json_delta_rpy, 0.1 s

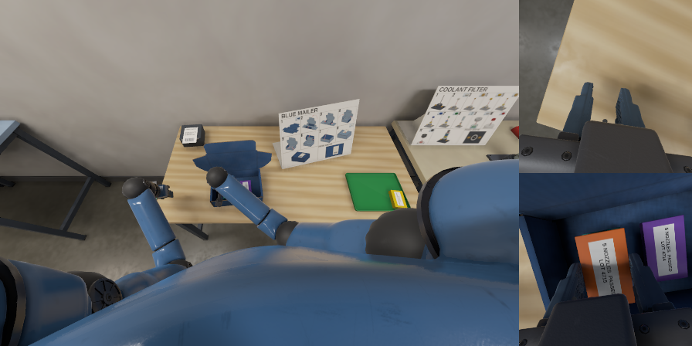R 477 77 74, 30 -3 -95, -10 -100 0, 56. L 477 358 77, 29 1 -96, 2 -100 0, 30. Base. Head -10 60. Camera 96 -11 826, 49 -9 -87, -18 -98 0

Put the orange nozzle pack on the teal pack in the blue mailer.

{"right": {"position": {"x": 0.4, "y": -0.4, "z": -6.1}, "grip": 0.49}}
